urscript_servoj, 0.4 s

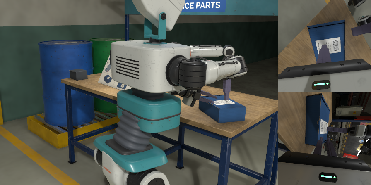R joints 90 -6 -116 111 27 -114 46, 479 12 121, 92 -16 -34, 31 -18 93, 17. L joints 91 -1 -88 43 87 -89 -68, 604 20 107, 6 -2 -100, -93 37 -6, 0. Torso joints 322. Base. Camera -669 -921 542, 56 78 -26, 81 -58 1
servoj([1.5634, -0.0973, -2.0251, 1.9443, 0.4695, -1.9887, 0.8048]) # right
rq_move(220) # right
servoj([1.5876, -0.0103, -1.5272, 0.7543, 1.5259, -1.5586, -1.1878]) # left
rq_move(255) # left
set_torso([0.322])
set_base([0.000, 0.000, 0.0000])

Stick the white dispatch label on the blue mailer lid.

servoj([1.6765, -0.0397, -1.9855, 2.0432, 0.7207, -1.9729, 0.9473]) # right
rq_move(172) # right
servoj([1.5663, 0.0086, -1.5450, 0.7867, 1.5519, -1.5848, -1.1729]) # left
set_base([0.000, 0.000, 0.0001])
